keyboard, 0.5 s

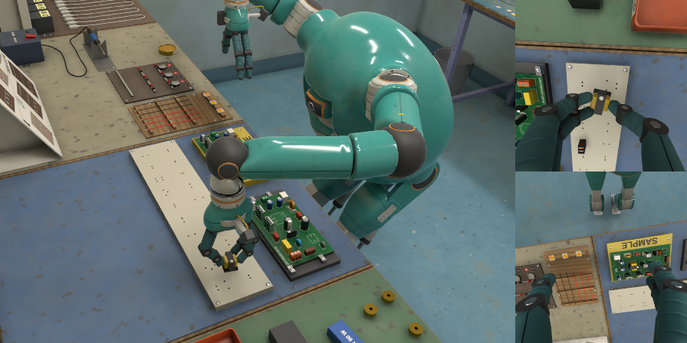R -26 627 1268, 0 100 0, 37 0 -93, 126, tips 0 -75 146, 12 74 147, -12 74 147. L -15 759 711, 3 100 2, -89 3 -46, 20, tips 0 18 146, 12 -20 147, -12 -17 146. Base. Camera 834, 3 61 79, 100 -5 0

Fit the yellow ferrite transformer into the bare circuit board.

L> d62 r9 w104 x15 index 0 1 -1
